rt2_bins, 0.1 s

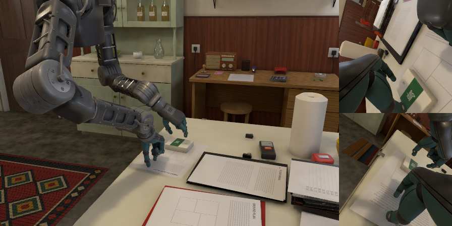R 266 -154 20, 0 0 -100, 44 90 -1, 20, tips 15 22 125, 15 71 125, 6 43 75, -10 40 66. L 369 -12 70, 23 41 -88, -86 51 1, 35, tips 15 -12 124, 15 -81 125, 6 -44 74, -10 -40 66. Base. Camera 323 -1153 539, 1 95 -32, 100 -1 -1

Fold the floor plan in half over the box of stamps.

0 128 128 128 128 128 128 200 128 128 128 128 128 128 128 128 128 128 128 128 128 128 128 128 128 128 162 128 128 128 128 128 128 128 128 128 128 128 128 128 128 128
